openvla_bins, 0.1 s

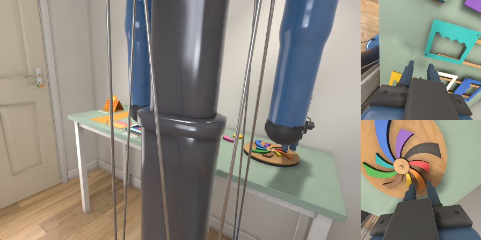R 471 121 841, -6 96 28, 97 0 22, 30. L -21 35 988, -6 96 28, 47 -22 86, 37. Base. Camera 379, 6 -96 -28

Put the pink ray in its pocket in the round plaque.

119 124 136 128 127 128 102 128 128 128 128 128 128 102 128 128 128
